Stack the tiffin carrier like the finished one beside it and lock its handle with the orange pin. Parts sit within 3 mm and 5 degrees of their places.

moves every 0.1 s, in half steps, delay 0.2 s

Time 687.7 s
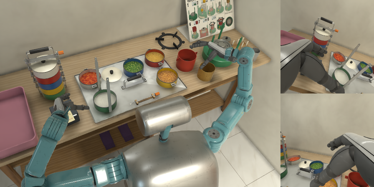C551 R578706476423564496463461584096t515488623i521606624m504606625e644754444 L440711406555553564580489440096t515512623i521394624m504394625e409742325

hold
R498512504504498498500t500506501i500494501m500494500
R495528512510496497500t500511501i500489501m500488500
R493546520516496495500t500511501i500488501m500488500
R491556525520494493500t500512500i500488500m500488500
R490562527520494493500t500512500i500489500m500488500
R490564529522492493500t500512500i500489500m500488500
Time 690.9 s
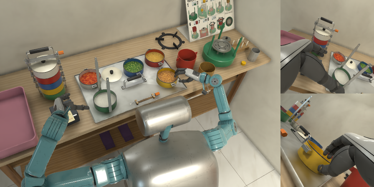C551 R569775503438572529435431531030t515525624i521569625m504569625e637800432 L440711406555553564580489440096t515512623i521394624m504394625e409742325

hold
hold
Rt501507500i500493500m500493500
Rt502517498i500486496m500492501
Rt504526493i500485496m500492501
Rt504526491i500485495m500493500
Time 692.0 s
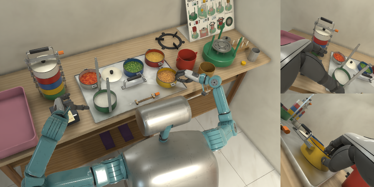C551 R569777503439573529434432531000t518547619i523559623m504561627e637801431 L440711406555553564580489440096t515512623i521394624m504394625e409742325

Rt503517489m501487494
Rt503516490
hold
hold
hold
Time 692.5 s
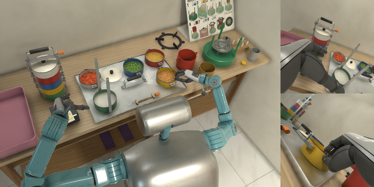C551 R569777503439573529434432531000t519550617i524560623m505561627e637801431 L440711406555553564580489440096t515512623i521394624m504394625e409742325

hold
R500496498
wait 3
R500492500
R500484500
R500482500
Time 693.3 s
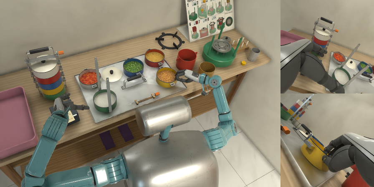C551 R569777503439573529434432532000t519550617i524560623m505561627e637801431 L440711406555553564580489440096t515512623i521394624m504394625e409742325

R502486500
hold
R500494500500500504500
hold
hold
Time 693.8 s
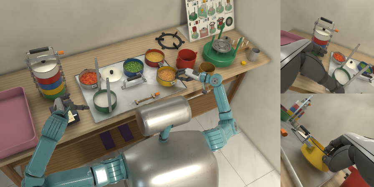C551 R569774503439573529434432532000t519550617i524560623m505561627e637799432 L440711406555553564580489440096t515512623i521394624m504394625e409742325

hold
hold
R500500498
hold
R500500500
hold
